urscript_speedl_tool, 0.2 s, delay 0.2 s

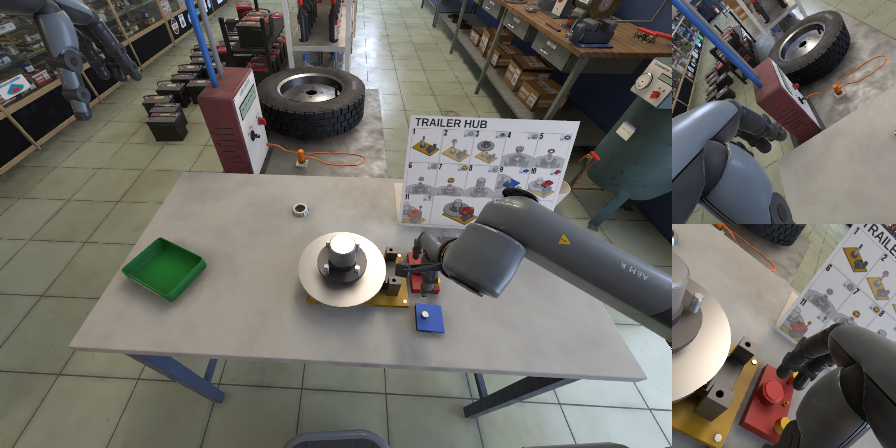R 175 484 298, 0 100 0, 13 0 99, 67, tips 16 5 124, 27 88 125, 6 88 125, -13 40 67. L -314 163 390, 0 100 0, 4 0 -100, 96, tips 17 13 122, 29 -106 123, 6 -107 125, -18 -107 121. Head -2 49. Camera 1480, 0 75 66, 100 0 0

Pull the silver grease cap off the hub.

speedl(in_tool([0.224, 0.053, -0.071, 0.01, 0.00, 0.37]), a=5) # right
rq_move(78) # right
set_thumb([0.000, 0.000, 0.000]) # right
set_index([0.000, 0.000, 0.000]) # right
set_middle([0.000, 0.000, 0.000]) # right
set_ring([0.000, 0.000, 0.000]) # right
speedl(in_tool([0.000, -0.001, 0.000, 0.00, 0.00, 0.00]), a=5) # left
rq_move(0) # left
set_thumb([0.000, 0.000, 0.000]) # left
set_index([0.000, 0.000, 0.000]) # left
set_middle([0.000, 0.000, 0.000]) # left
set_ring([0.000, 0.000, 0.000]) # left
set_head([0.00, 0.00])
